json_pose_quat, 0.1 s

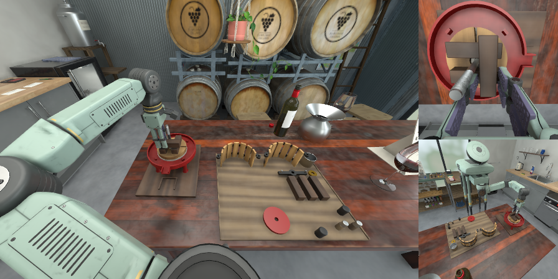R 692 197 170, 1 -1 -100, -100 2 -1, 35. Base. Head 0 40. Camera 241 0 555, 77 0 -64, 0 -100 0
{"arm": {"position": [0.692, 0.197, 0.170], "rotation": [0.000, -0.701, 0.713, -0.005], "gripper": 0.035}, "base": [0.000, 0.000, 0.000], "head": [-0.001, 0.699]}

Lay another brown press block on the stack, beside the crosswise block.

{"arm": {"position": [0.692, 0.197, 0.200]}}
